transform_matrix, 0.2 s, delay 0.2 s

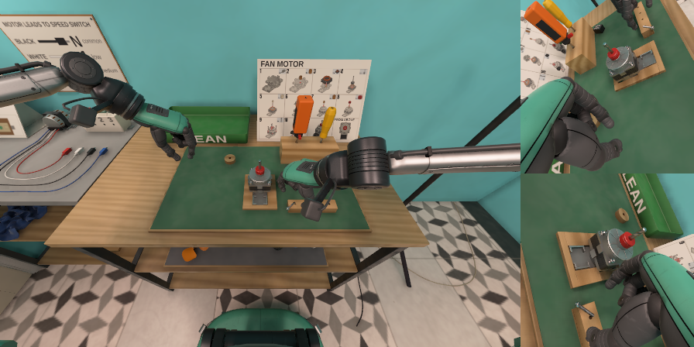R 409 -87 81, 8 -7 -99, 72 69 0, 34, tips 15 14 125, 15 82 126, 6 43 74, -10 40 66, -21 39 60. L 486 199 154, 0 0 -100, -26 97 0, 7, tips 15 -31 125, 16 -62 126, 7 -44 74, -10 -40 66, -22 -39 60. Base. Head 0 39. Camera 149 0 453, 67 0 -74, 0 -100 0
right matrix: -0.687 0.723 0.077 0.409 0.719 0.691 -0.075 -0.087 -0.107 0.004 -0.994 0.081; gripper: 0.034; thumb: 0.015 0.014 0.125; index: 0.015 0.082 0.126; middle: 0.006 0.043 0.074; ring: -0.010 0.040 0.066; little: -0.021 0.039 0.060
left matrix: -0.965 -0.261 0.001 0.486 -0.261 0.965 -0.001 0.199 -0.001 -0.002 -1.000 0.154; gripper: 0.007; thumb: 0.015 -0.031 0.125; index: 0.016 -0.062 0.126; middle: 0.007 -0.044 0.074; ring: -0.010 -0.040 0.066; little: -0.022 -0.039 0.060
base: 0.000 0.000 0.000
head: 0.002 0.682

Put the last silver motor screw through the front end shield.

right matrix: -0.672 0.722 0.164 0.406 0.707 0.692 -0.145 -0.083 -0.218 0.018 -0.976 0.078; gripper: 0.011; thumb: 0.015 0.028 0.125; index: 0.015 0.063 0.126; ring: -0.010 0.040 0.065
left matrix: -0.965 -0.261 0.001 0.486 -0.261 0.965 -0.002 0.200 -0.001 -0.002 -1.000 0.154; thumb: 0.015 -0.031 0.124; little: -0.021 -0.039 0.060
